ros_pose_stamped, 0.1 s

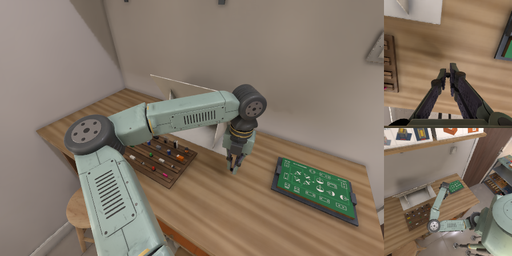R 611 -133 86, 0 0 -100, -37 -93 0, 8. Base. Camera 242 1 540, 78 1 -62, 1 -100 0
pose: {position: {x: 0.6108, y: -0.1328, z: 0.0861}, orientation: {x: -0.982, y: 0.186, z: 0.000, w: 0.001}}
gripper: {position: 0.0077}
base: {forward: 0.0000, left: 0.0000, turn_left: 0.000}

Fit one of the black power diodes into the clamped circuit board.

pose: {position: {x: 0.6081, y: -0.1896, z: 0.0863}, orientation: {x: -0.958, y: 0.288, z: -0.001, w: -0.004}}
gripper: {position: 0.0003}
base: {forward: -0.0001, left: -0.0002, turn_left: 0.000}
